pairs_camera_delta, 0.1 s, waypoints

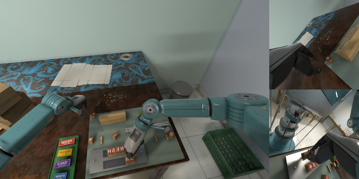R -7 271 537, -6 75 66, -68 45 -57, 9, tips 15 29 124, 15 62 125, 7 45 63. L -280 115 697, 1 69 72, -9 72 -69, 20, tips 15 -23 124, 15 -71 125, 6 -43 74. Base. Camera 1419, 0 -70 -72

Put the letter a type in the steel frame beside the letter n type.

R: position x=-36 y=+8 z=-4 rotation rx=-1.2 ry=-24.2 rz=-24.2 grip=-9 thumb thumb_x=+1 thumb_y=+9 thumb_z=-2 index index_x=+1 index_y=-9 index_z=-3 middle middle_x=+0 middle_y=-1 middle_z=+1 | L: position x=+0 y=-1 z=-1 rotation rx=-0.1 ry=+0.3 rz=+0.5 grip=-1 thumb thumb_x=+0 thumb_y=+0 thumb_z=+0 index index_x=+0 index_y=+1 index_z=+0 middle middle_x=+0 middle_y=+0 middle_z=+0 | base forward=+1 left=+0 turn_left=-0.1
